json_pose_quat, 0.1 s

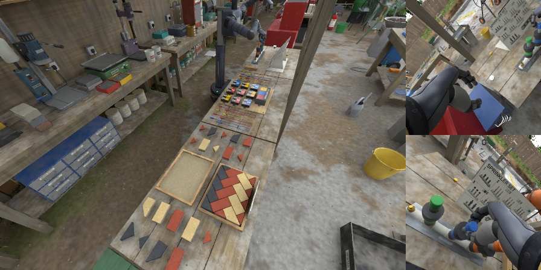R 440 -1 208, 0 2 -100, 100 6 0, 19, tips 15 28 124, 23 62 125, 6 62 125, -10 43 56, -22 42 51. L 370 479 427, 0 0 -100, -94 35 0, 34, tips 15 -22 124, 24 -71 125, 6 -71 125, -10 -40 66, -21 -39 59. Base. Camera 864 -2421 959, -34 60 -72, 89 45 -5
{"right": {"position": [0.440, -0.001, 0.208], "rotation": [0.008, -0.687, -0.726, -0.007], "gripper": 0.019, "thumb": [0.015, 0.028, 0.124], "index": [0.023, 0.062, 0.125], "middle": [0.006, 0.062, 0.125], "ring": [-0.010, 0.043, 0.056], "little": [-0.022, 0.042, 0.051]}, "left": {"position": [0.370, 0.479, 0.427], "rotation": [0.001, -0.569, 0.822, 0.002], "gripper": 0.034, "thumb": [0.015, -0.022, 0.124], "index": [0.024, -0.071, 0.125], "middle": [0.006, -0.071, 0.125], "ring": [-0.010, -0.040, 0.066], "little": [-0.021, -0.039, 0.059]}, "base": [0.000, 0.000, 0.000]}

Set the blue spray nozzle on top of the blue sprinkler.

{"right": {"position": [0.440, -0.001, 0.202], "rotation": [0.009, -0.687, -0.727, -0.003], "gripper": 0.017, "thumb": [0.015, 0.027, 0.124], "index": [0.023, 0.063, 0.125], "middle": [0.006, 0.063, 0.125], "little": [-0.022, 0.041, 0.051]}, "left": {"position": [0.372, 0.479, 0.427], "thumb": [0.015, -0.023, 0.124]}}
